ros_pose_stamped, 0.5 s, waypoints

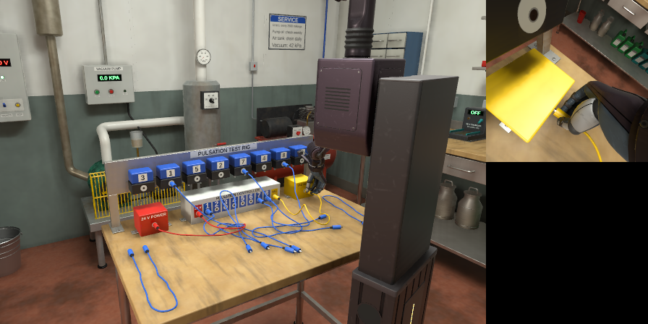R 421 -384 862, 26 33 -91, -14 -92 -37, 8, tips 12 29 104, 16 49 105, 3 49 105, -11 45 101, -23 45 92. Base. Camera -392 825 1414, 68 -67 -28, -70 -71 0
pose: {position: {x: 0.4209, y: -0.3842, z: 0.8621}, orientation: {x: -0.973, y: 0.092, z: -0.116, w: 0.180}}
gripper: {position: 0.0078}
thumb: {thumb_x: 0.0120, thumb_y: 0.0287, thumb_z: 0.1040}
index: {index_x: 0.0164, index_y: 0.0494, index_z: 0.1053}
middle: {middle_x: 0.0030, middle_y: 0.0489, middle_z: 0.1052}
ring: {ring_x: -0.0106, ring_y: 0.0450, ring_z: 0.1010}
little: {little_x: -0.0226, little_y: 0.0446, little_z: 0.0919}
base: {forward: 0.0000, left: 0.0000, turn_left: 0.000}

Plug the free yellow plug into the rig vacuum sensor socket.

pose: {position: {x: 0.4311, y: -0.3828, z: 0.8615}, orientation: {x: -0.972, y: 0.091, z: -0.116, w: 0.180}}
gripper: {position: 0.0000}
thumb: {thumb_x: 0.0181, thumb_y: 0.0652, thumb_z: 0.0829}
index: {index_x: 0.0164, index_y: 0.0274, index_z: 0.0953}
middle: {middle_x: 0.0044, middle_y: 0.0361, middle_z: 0.0993}
ring: {ring_x: -0.0104, ring_y: 0.0426, ring_z: 0.1002}
little: {little_x: -0.0236, little_y: 0.0437, little_z: 0.0919}
base: {forward: 0.0002, left: 0.0000, turn_left: 0.000}
